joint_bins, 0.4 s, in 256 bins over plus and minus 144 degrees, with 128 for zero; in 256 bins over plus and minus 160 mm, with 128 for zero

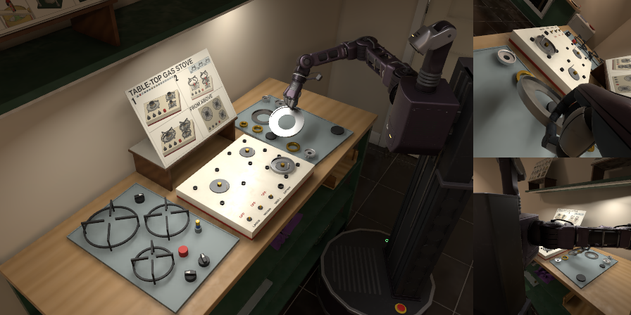R joints 91 77 -102 97 119 -55 -55, 451 -306 912, 0 -1 -100, 44 90 -1, 0, tips 14 33 90, 16 45 92, 6 38 53, -8 36 47, -18 35 43. Torso joints 632. Base. Camera 503 1212 1873, 10 -77 -64, -99 -13 0

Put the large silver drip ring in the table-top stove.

135 118 122 132 119 135 152 0 128 128 128 128 127 127 128 128 128 128 128 128 128 128 128 128 128 128 128
